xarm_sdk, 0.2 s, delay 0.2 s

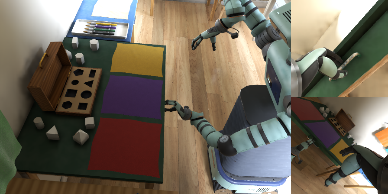R 467 -145 1002, 0 0 -100, 100 0 0, 81, tips 13 -10 103, 18 89 104, 3 90 105. L 639 18 741, 98 -2 -17, -17 1 -98, 26, tips 12 -20 104, 18 -59 105, 4 -59 105. Base. Camera 750 801 1728, -2 -65 -76, -100 -3 5
right.set_servo_cartesian([466.6, -144.7, 1001.6, -179.8, 0.0, 90.0])
right.set_gripper_position(850)
right.move_thumb(12.6, -10.3, 103.3)
right.move_index(17.8, 89.0, 104.3)
right.move_middle(3.4, 89.6, 105.3)
left.set_servo_cartesian([639.3, 17.8, 740.7, -100.0, 0.2, -91.5])
left.set_gripper_position(277)
left.move_thumb(12.3, -20.1, 104.5)
left.move_index(17.7, -59.1, 105.0)
left.move_middle(3.6, -58.9, 105.2)
base.move(0.0, 0.0, 0.0)

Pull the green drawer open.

right.set_servo_cartesian([466.5, -144.5, 1001.6, -179.8, 0.1, 90.0])
left.set_servo_cartesian([643.1, 17.3, 740.6, -100.1, 0.1, -91.5])
left.set_gripper_position(266)
left.move_thumb(12.3, -22.9, 104.5)
left.move_index(17.7, -57.3, 105.0)
left.move_middle(3.6, -56.4, 105.3)
base.move(0.1, 0.0, 0.0)
